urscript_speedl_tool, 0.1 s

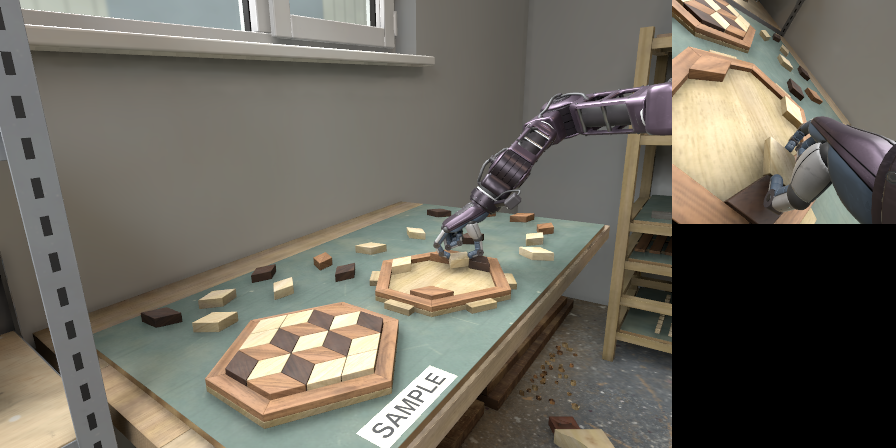R 234 321 861, 1 100 -3, -99 1 17, 21, tips 14 16 91, 14 61 92, 5 38 52, -8 35 47, -18 35 42. Base. Camera 359, -1 26 97, 100 5 0

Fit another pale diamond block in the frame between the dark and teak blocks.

speedl(in_tool([0.000, 0.000, 0.000, 0.00, 0.00, 0.00]), a=5)
rq_move(237)
set_thumb([0.000, 0.000, 0.000])
set_index([0.000, 0.000, 0.000])
set_middle([0.000, 0.000, 0.000])
set_ring([0.000, 0.000, 0.000])
set_little([0.000, 0.000, 0.000])
set_base([0.000, 0.000, 0.00])
